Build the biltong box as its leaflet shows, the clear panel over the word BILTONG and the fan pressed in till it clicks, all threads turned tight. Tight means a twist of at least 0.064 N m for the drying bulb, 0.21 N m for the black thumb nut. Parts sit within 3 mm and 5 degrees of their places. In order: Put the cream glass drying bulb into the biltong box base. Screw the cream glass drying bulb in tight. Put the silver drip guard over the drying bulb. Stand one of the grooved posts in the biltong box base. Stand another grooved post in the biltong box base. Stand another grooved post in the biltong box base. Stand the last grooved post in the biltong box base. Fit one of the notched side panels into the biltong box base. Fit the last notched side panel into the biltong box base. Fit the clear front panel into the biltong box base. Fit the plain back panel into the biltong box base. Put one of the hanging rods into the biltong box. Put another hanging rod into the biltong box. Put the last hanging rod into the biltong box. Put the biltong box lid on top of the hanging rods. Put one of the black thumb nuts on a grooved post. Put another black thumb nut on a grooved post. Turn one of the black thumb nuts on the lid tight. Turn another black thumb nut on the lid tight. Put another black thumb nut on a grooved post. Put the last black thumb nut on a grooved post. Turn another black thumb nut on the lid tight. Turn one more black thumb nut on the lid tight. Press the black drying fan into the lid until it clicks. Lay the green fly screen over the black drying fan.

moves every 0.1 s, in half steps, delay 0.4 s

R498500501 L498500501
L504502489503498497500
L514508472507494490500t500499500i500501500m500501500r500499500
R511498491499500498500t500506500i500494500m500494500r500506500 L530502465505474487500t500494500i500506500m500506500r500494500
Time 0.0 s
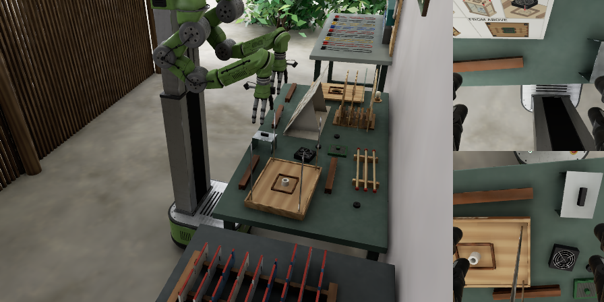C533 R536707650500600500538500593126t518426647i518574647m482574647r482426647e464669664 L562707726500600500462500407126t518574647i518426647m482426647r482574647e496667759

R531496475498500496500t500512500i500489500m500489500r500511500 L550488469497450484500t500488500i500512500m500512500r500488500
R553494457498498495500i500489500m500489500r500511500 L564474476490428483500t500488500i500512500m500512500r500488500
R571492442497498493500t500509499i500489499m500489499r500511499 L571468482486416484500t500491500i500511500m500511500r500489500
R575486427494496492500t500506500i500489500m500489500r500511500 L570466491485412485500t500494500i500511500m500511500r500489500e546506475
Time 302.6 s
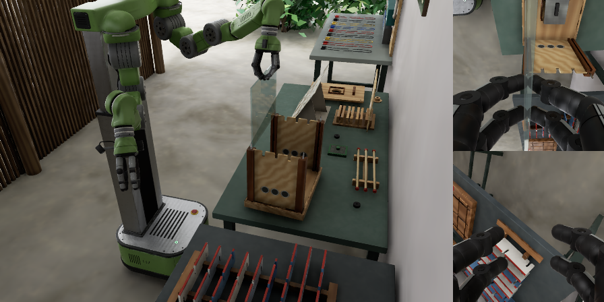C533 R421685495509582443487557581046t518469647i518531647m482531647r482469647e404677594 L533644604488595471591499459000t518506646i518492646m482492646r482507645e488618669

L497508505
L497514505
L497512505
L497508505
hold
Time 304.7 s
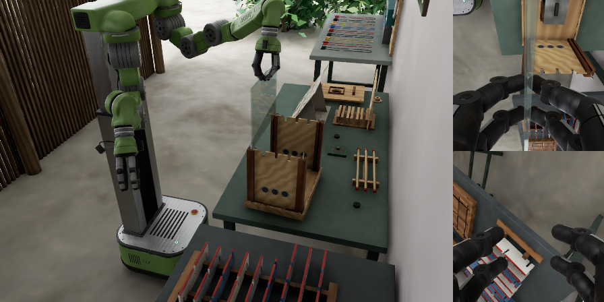C533 R421685495509582443487557581046t518469647i518531647m482531647r482469647e404677594 L533644604488595471591499459000t518506646i518492646m482492646r482506645e488619668

hold
L497498505
L497504505
L497508505500498500500
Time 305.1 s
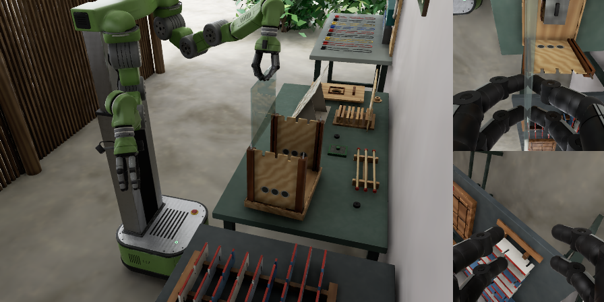C533 R421685495509582443487557581046t518469647i518531647m482531647r482469647e404677594 L532644604488595471592499460000t518506646i518492646m482492646r482506645e488619668

L497508505
hold
hold
hold
hold
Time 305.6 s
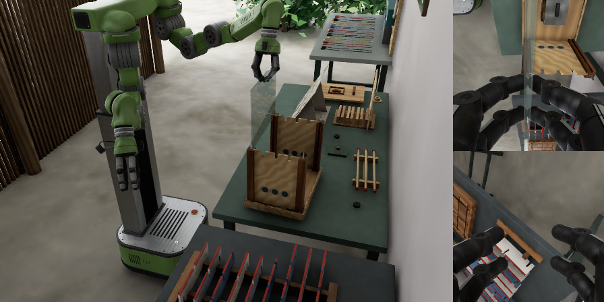C533 R421685495509582443487557581046t518469647i518531647m482531647r482469647e404677594 L532646604488595471592499461000t518506646i518492646m482492646r482506645e488620668

L500508508498500500500
L503522512497500503500
L503534514497500503500
L503540512496500501500
L500560508
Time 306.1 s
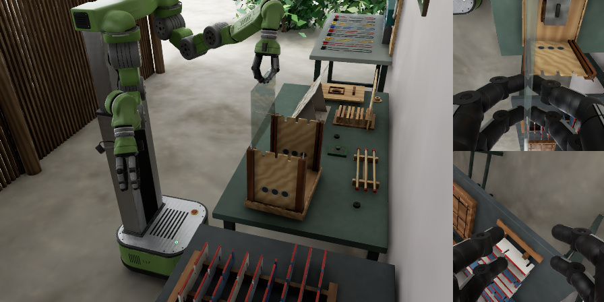C533 R421685495509582443487557581046t518469647i518531647m482531647r482469647e404677594 L532647604488595471592499461000t518506646i518492646m482492646r482506645e488621668

L497578505
L497590503
L497592503
L497592505
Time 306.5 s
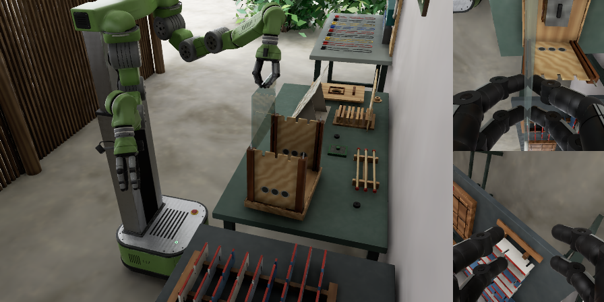C533 R421685495509582443487557581046t518469647i518531647m482531647r482469647e404677594 L533654605487594469592500461000t518506646i518492646m482492646r482506645e489629670

L497592505e490558509
L499592504
L499590504
L497582505
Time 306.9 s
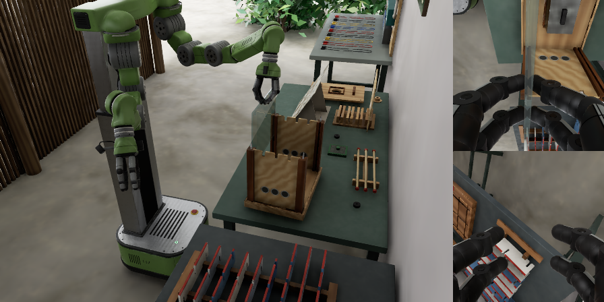C533 R421685495509582443487557581046t518469647i518531647m482531647r482469647e404677593 L533672605487594469592500461000t518506646i518492646m482492646r482506645e488644671

L499568504
L499548504
L499532504
L497524505
